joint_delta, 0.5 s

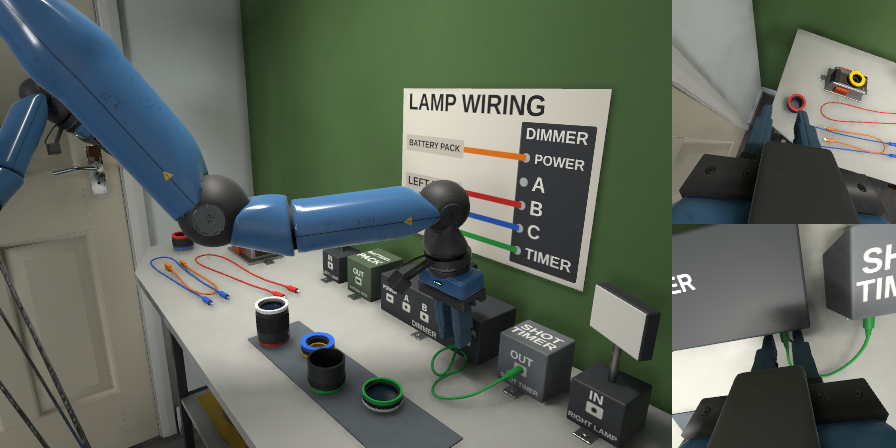R joints 47 28 67 5 -85 -27, 474 -616 55, 18 -6 -98, -35 -94 0, 23. L joints 29 0 137 28 -98 -26, 483 317 276, 70 -14 -70, -20 -98 0, 30. Torso joints 721. Base. Camera -183 -865 448, 77 57 -29, 59 -81 -2

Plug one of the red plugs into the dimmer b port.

R414409672455430733506 B500500500
